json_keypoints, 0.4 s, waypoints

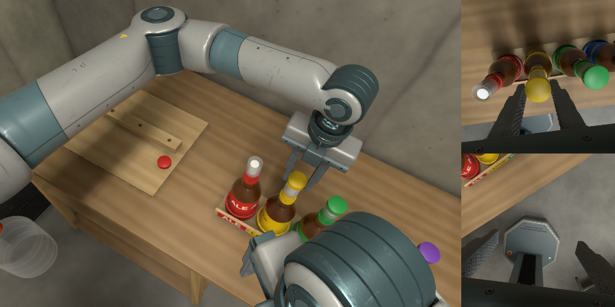R 442 -4 386, 0 0 -100, 0 -100 0, 128. L 645 220 270, 0 0 -100, 63 -78 0, 41. Base. Camera 334 -5 848, 28 48 -83, 92 -37 10
{"right": {"points": [442.3, -4.2, 505.8, 442.0, 69.6, 385.7, 442.0, -78.4, 386.0]}, "left": {"points": [645.0, 220.0, 390.0, 664.0, 196.2, 270.0, 625.7, 243.3, 269.9]}, "base": [0.0, 0.0, 0.000]}

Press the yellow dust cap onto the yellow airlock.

{"right": {"points": [442.2, -4.1, 505.9, 441.8, 69.7, 385.8, 441.8, -78.3, 386.0]}, "left": {"points": [644.6, 220.1, 378.0, 651.3, 211.6, 258.0, 637.9, 228.1, 258.0]}, "base": [-0.2, 0.0, 0.000]}
